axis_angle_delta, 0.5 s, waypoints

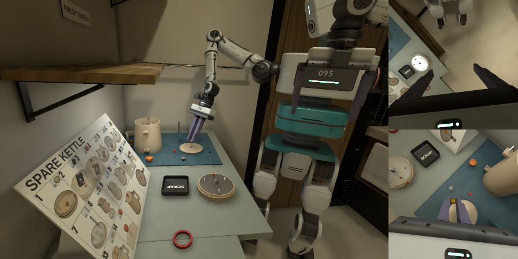R 274 -497 897, 39 -19 -90, -42 -91 1, 18. L 439 -37 1138, 0 0 -100, 0 100 0, 128. Base. Camera 1043 -163 1261, -86 -36 -35, -40 91 5

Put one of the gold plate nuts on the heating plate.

right position: 15.3 12.4 -0.4; rotation: 0.05 -0.03 1.00 7.8; gripper: 0.0
left position: 0.0 0.0 0.0
base: 0.0 0.0 0.0
